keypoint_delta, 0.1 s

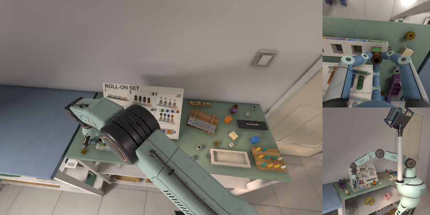R -317 687 331, 1 100 -2, -85 2 53, 23, tips 0 -19 146, 18 10 146, -17 9 146. Base. Camera 1562, 0 78 62, 100 0 0

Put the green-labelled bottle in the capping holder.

R500500500504501498496501502t500498500i502502500m498502500
